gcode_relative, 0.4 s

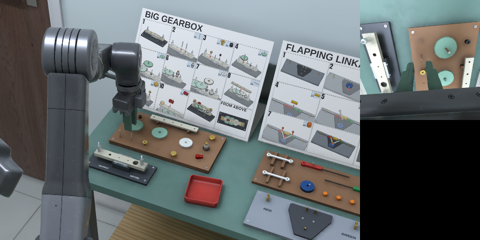R 596 110 85, 0 0 -100, 100 -1 0, 20. Base. Camera -545 -489 1195, 71 28 -65, 38 -92 2

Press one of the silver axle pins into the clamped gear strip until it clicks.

G91 G1 X3.5 Y0.3 Z-16.7 A0.0 B0.3 C0.1 S20.4
